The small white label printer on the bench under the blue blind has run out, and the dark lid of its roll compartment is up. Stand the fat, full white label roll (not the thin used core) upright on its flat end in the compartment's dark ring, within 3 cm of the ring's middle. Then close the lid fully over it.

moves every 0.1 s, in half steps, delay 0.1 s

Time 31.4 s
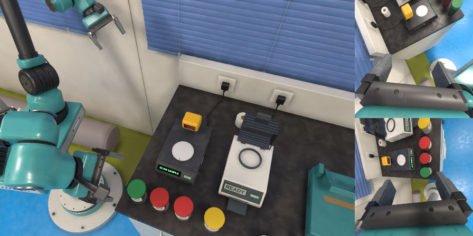C553 R461640317555580524477542412094 L440633451552577462421526444094

hold
L504502500504504498500
L510506497510508497500
L520512495518514495500
L530518494525524490500
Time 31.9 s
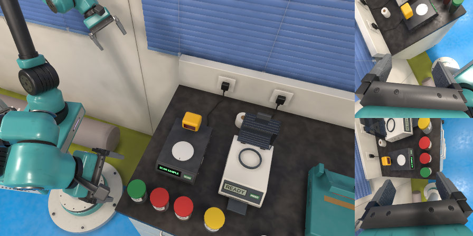C553 R461640317555580524477542412094 L441634450551578464419529449094

L542524493535534486500
L551530490545542483500
L557532488551548480500
L559534486553552480500
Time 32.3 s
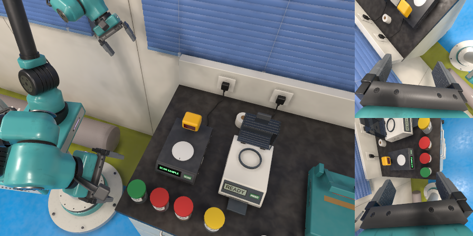C553 R461640317555580524477542412094 L451640449551582473414549484094

L559534488553552482500
L561534488553554484500
L561534488551556486500
L561534486549556487500
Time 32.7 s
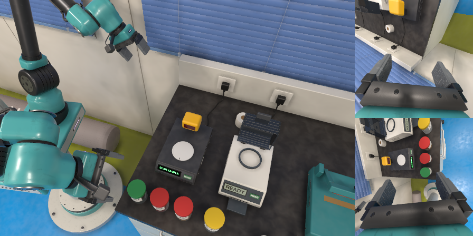C553 R461640317555580524477542412094 L465647446553584485426554540094

L563534486549556487500
L563532486551556488500
L561532486549556489500
L563534486549558489500
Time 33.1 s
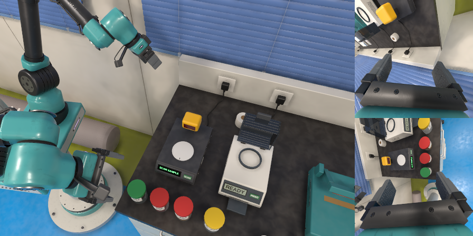C553 R461640317555580524477542412094 L478654443556583494457535583094

L563534486549556491500
L563534486551556490500
L563532486549556491500
L563532486550558493500
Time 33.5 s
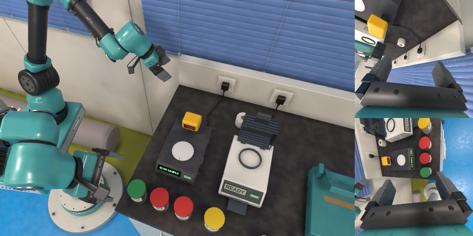C553 R461640317555580524477542412094 L491661440559580500494505600094

L563534486552558492500
L563534484552556492500
L565532483550556493500
L565534483552556492500
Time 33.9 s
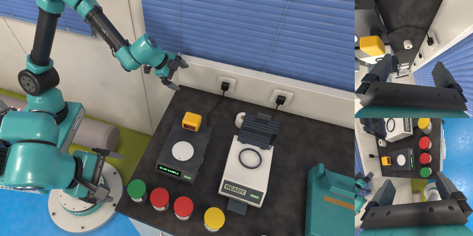C553 R461640317555580524477542412094 L506669436565576504540462583094

L563534484552556492500
L565534483552556492500
L565532485553554490500
L565532483553554490500
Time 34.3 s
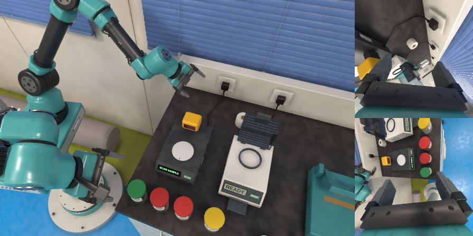C553 R461640317555580524477542412094 L521677433570571505564434539094

L567532483553554490500
L567532481555552490500
L565534483557550490500
L565534483557550488500
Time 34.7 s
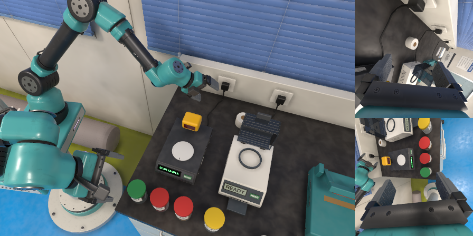C553 R461640317555580524477542412094 L535684429577564504564425482094

L565532483557550488500
L565532483559548488500
L567532481561546486500
L567532481561544484500
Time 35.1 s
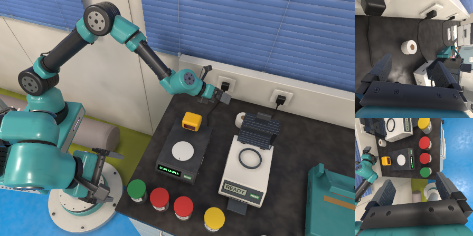C553 R461640317555580524477542412094 L550691425583556502542441431094

L565532483561542484500
L563530484559540484500
L555526484553534484500
L545520489545526487500
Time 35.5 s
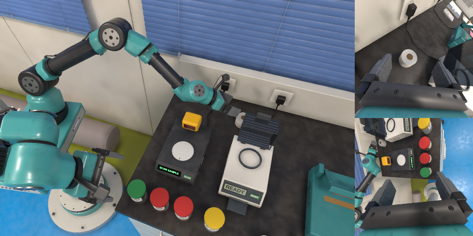C553 R461640317555580524477542412094 L564698422589546499511477403094

L532514492531518490500
L520508495520512493500
L512506497512508495500
hold
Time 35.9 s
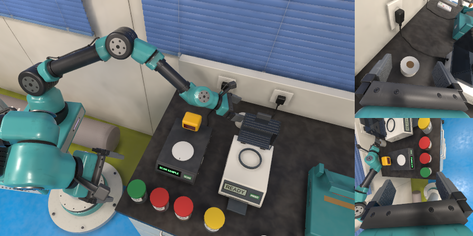C553 R461640317555580524477542412094 L570701420591541497497499400094

L500500500500500500500
L500500500
hold
L504510500
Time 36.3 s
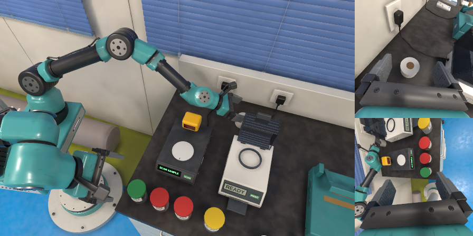C553 R461640317555580524477542412094 L570701420591541497497500400094

L508522499500500502492
L516540501500500506500
L526556502500500506493
L526564502500500506500
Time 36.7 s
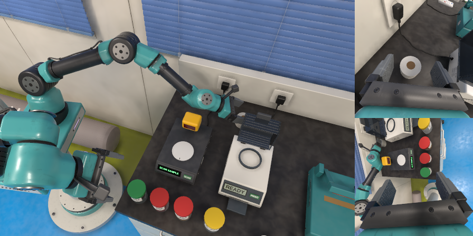C553 R461640317555580524477542412094 L573707420590543497497500400084

L522556502
L518540501500500502500
L514530499
L508518499
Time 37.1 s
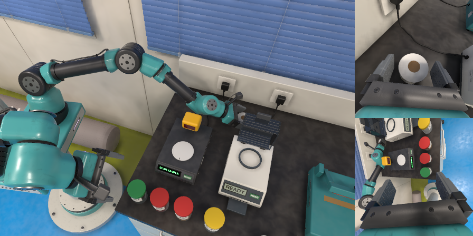C553 R461640317555580524477542412094 L578718421589546497497500400084

hold
hold
L500500500500500500471
hold
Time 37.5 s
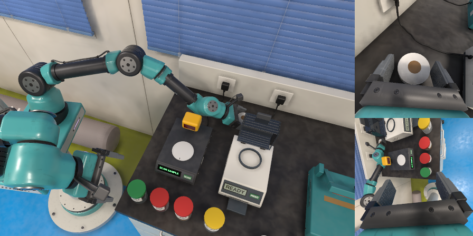C553 R461640317555580524477542412094 L578720421589545497497500400084

hold
hold
hold
hold
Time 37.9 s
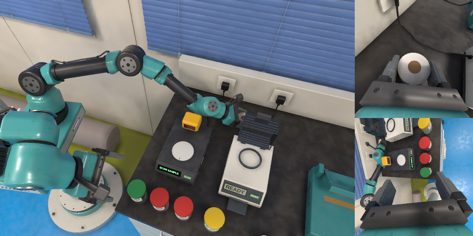C553 R461640317555580524477542412094 L578720421589546497497500400063

hold
L494490502500500500490
L486476505
L474454508
L460434507500502500500
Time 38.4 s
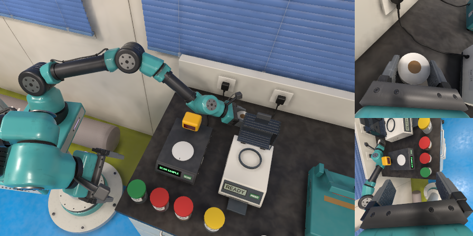C553 R461640317555580524477542412094 L576716421589545497497500400062

L455418493500504500500
L458408471500504500500
L461408453500504502500
L462412444500504502500
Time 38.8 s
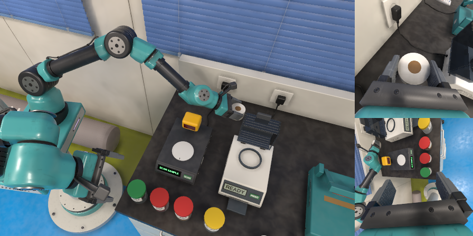C553 R461640317555580524477542412094 L567698418589545495494500400062

L459422433500504502500
L456436421500504504500
L456458411501504508500
L455474403501504508500
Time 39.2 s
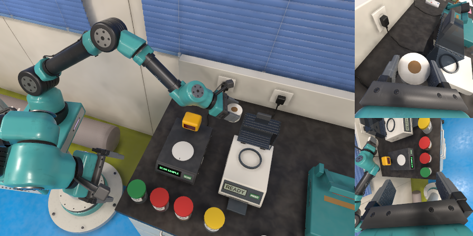C553 R461640317555580524477542412094 L558683402588548492491500400062

L457488399501506508500
L461494396503506508500
L487504401502506506500
L522516412500506500500
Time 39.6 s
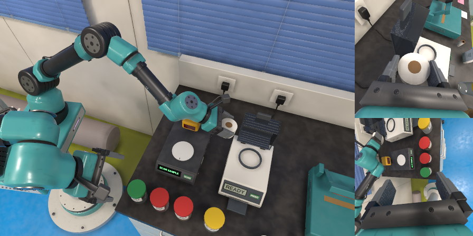C553 R461640317555580524477542412094 L550680380584553489487500401062

L540522439498504496500
L538516465
L525508486500502496500
hold
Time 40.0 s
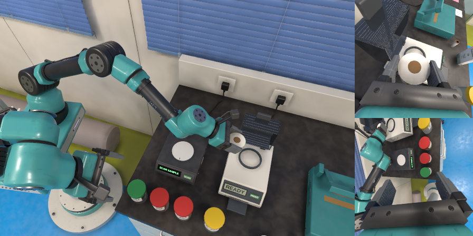C553 R461640317555580524477542412094 L557684369584552487484500401062

hold
L500500500
hold
L510502497
